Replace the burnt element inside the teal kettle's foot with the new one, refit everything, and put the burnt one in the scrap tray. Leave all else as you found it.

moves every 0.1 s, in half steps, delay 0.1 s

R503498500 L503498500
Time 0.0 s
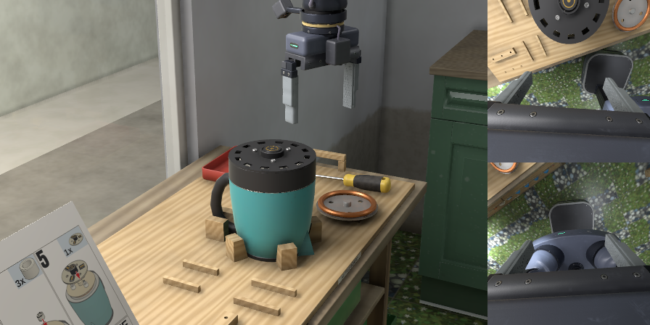C522 R623567572500600500580500560110e700520557 L526595523500600500581500559110e592526481

R503494500 L503492500
R504480498e500482500 L504478498e500482500
R504462498e501464501 L504462498e501464499
R504452498e500456500 L503452500e500456500
R503450500e499458499 L503448500e500458500
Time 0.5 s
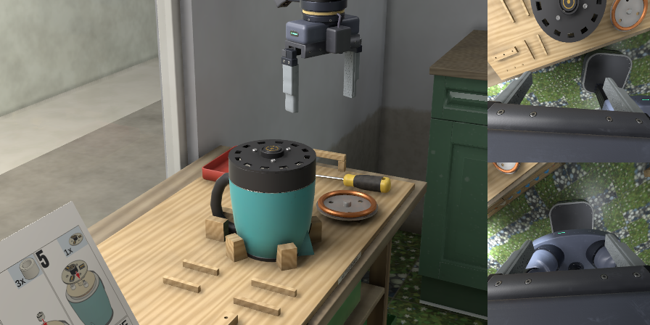C522 R623562571500600500580500560110e700516557 L526589523500600500581500559110e592523481

R503454500e499460499 L503452500e500458500
R503464500e501460501 L504462498e500458500
R504478498e504466501 L504478498e500466500
hold
hold
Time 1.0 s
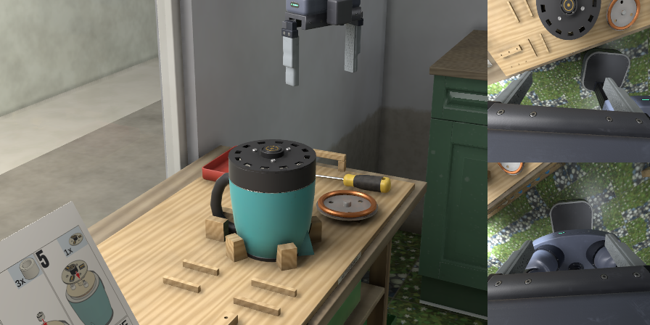C522 R623553571500600500580500560110e700505558 L526580523500600500581500559110e592511481

hold
L503496500
hold
B501503504
B505512513
B510524525
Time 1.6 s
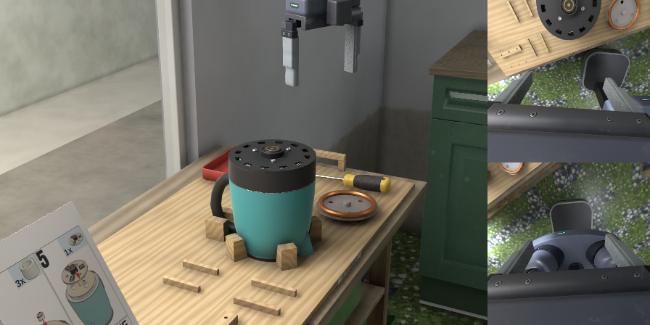C522 R623553571500600500580500560110e699505557 L526580523500600500580500560110e592512481

B515536536
B518545547
B520553555
B521557559
B523560562
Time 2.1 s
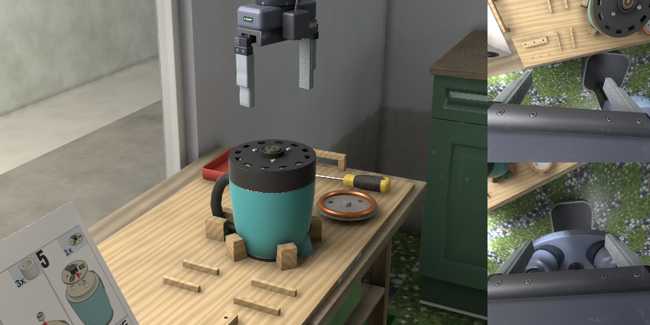C522 R594553558500600500571500571110e672505555 L505580495500600500571500571110e576512464

B522558560
B521556559
B519550553
B516541543
B513532533
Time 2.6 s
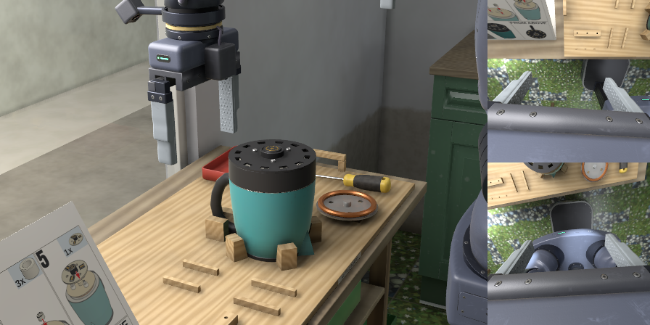C522 R555553528500600500553500585110e631505543 L482580448501600500554499584110e559511433

B508520522
B503508509
hold
hold
hold
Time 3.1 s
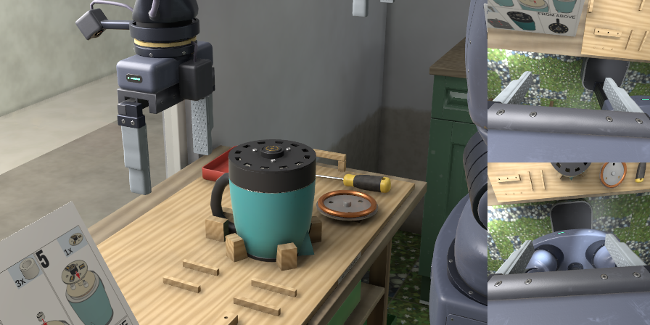C522 R545552518500600500547500588110e620505538 L478579433500600500548500588110e555511423

hold
hold
hold
hold
R506510517500500500460
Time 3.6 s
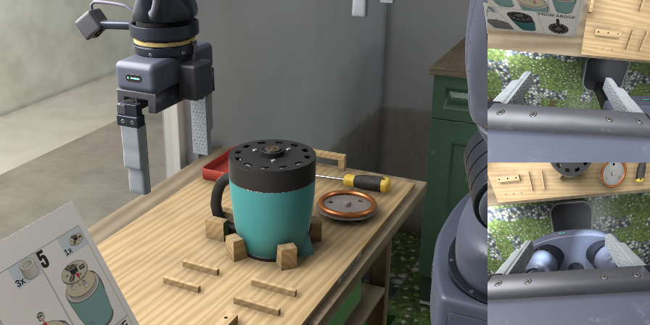C522 R544553518500600500547500588110e619505538 L477580433500600500548500588110e554512423

R508522538500500500460
R510532559500500500460
R514542576
R514548584500500500460
R514550587500500500470
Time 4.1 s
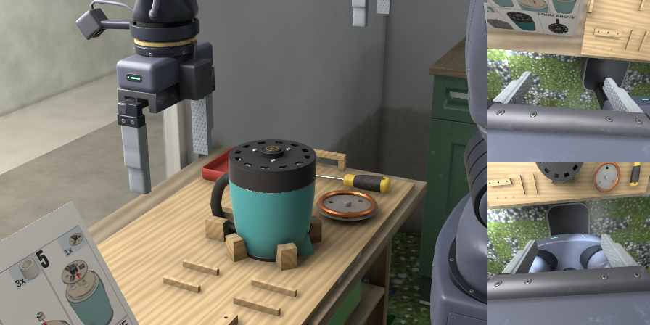C522 R546560529501600500547500588090e622505544 L477580433500600500548500588110e554512423

R514550587
R514550587
R513552589
R514554590
R514552590
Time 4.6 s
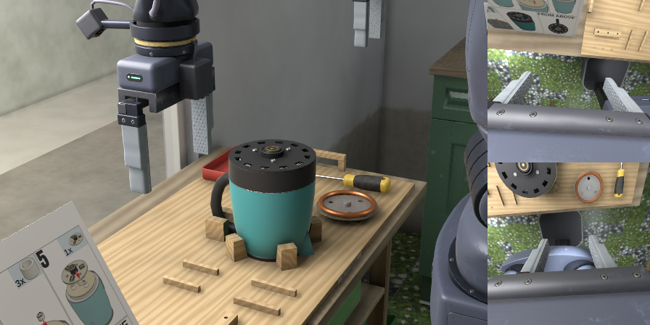C522 R548574553501600500547500588060e626506551 L477580433500600500548500588110e554512423

R514550590
R514550587
R514552587e474500498
R513552586e465500497
R513554583e456504503
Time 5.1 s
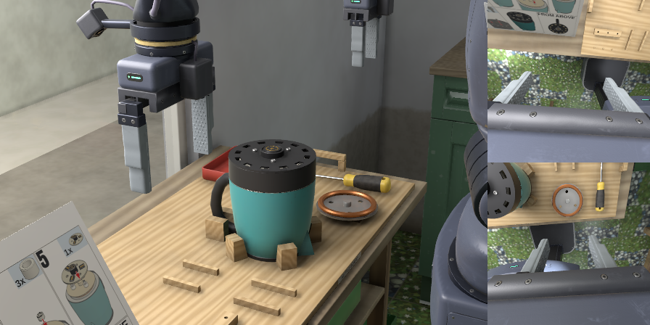C522 R551589578501600500547500588060e622507553 L477580433500600500548500588110e554512423

R512560580501500501500e449508510
R512568577e442512515
R511576568
R509584561
R506588547
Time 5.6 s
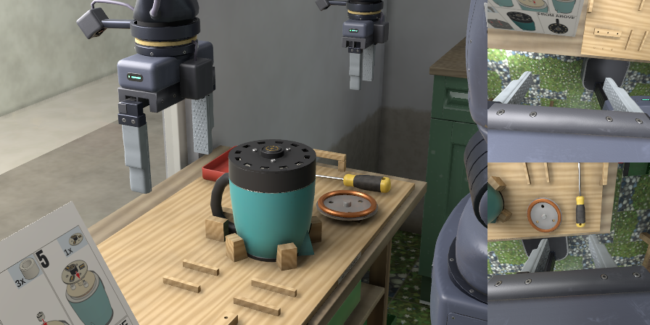C522 R554607599500600500547500588060e607510556 L477580433500600500548500588110e554512423

R507594537
R505596524
R505600515
R504594507
R504588501
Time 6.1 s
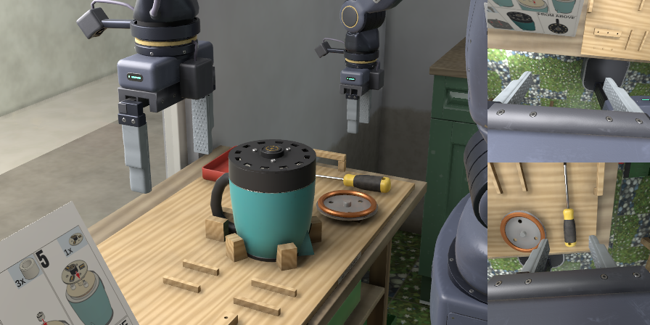C522 R555633608501600500547500588060e590519566 L477580433500600500548500588110e555512423

R501572499
R501552499
R501524499
R503506500e492506500
Re494502497
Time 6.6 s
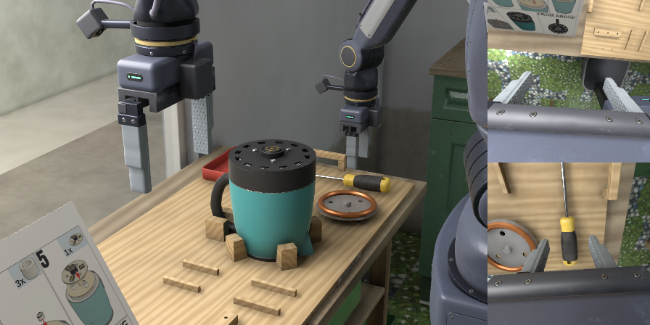C522 R555650608500600500547500588060e582527572 L477580433500600500548500588110e555512423

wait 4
R503498500
hold
R503498500
hold
hold
R500514500499502501490
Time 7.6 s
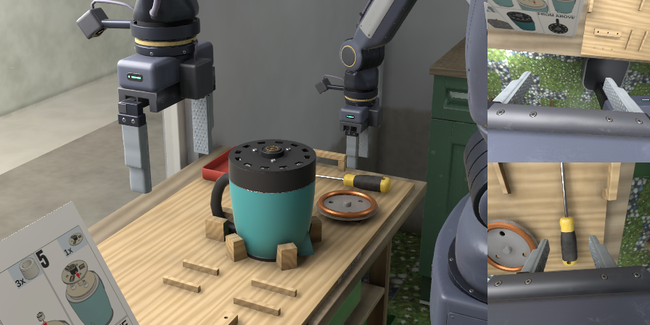C522 R555650608500600500547500588060e581527572 L477580433500600500548500588110e555511423

R497530500
R496544502500502500500
R496548502500502500500
R500540500
R503528500
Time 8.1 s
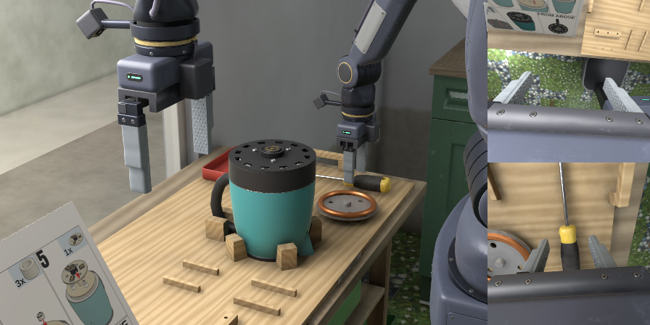C522 R554660609500600500549500587060e577532576 L477580433500600500548500588110e555512423

R503516500
R501510501
R500504500
hold
R501500499500500500460
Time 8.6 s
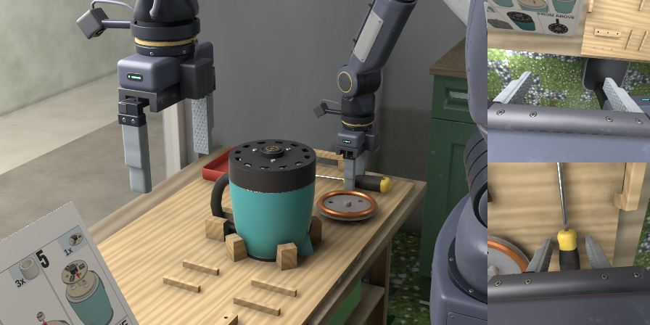C522 R554663609500600500549500587050e575536578 L477580433500600500548500588110e555511423

R501500499500500500460
R503498500500500500464
R503498500
hold
hold
R501476499 L513500515504500498460
